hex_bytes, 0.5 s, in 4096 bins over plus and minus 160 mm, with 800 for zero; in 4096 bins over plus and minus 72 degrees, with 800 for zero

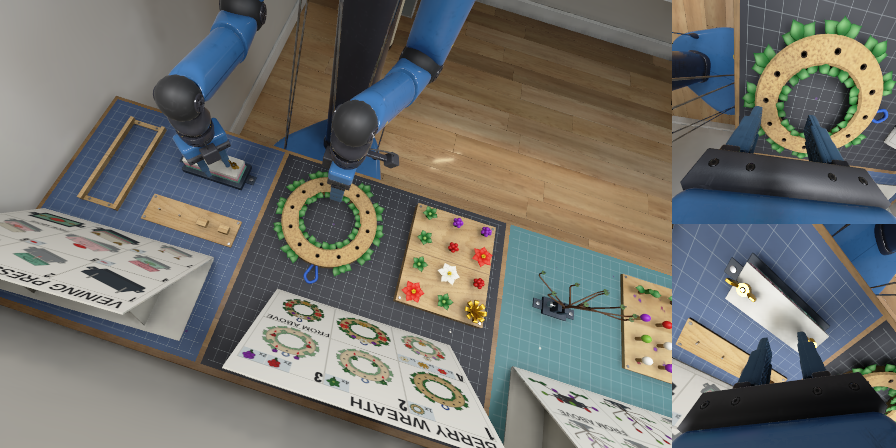R -227 684 383, 1 100 0, 83 -1 56, 38. L 70 660 335, 0 100 0, -30 0 -95, 60. Base. Camera 758, 8 94 33, 100 -9 0

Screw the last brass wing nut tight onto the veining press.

6DD97880D80180960D98E8008008008008008005D78037FC7FF
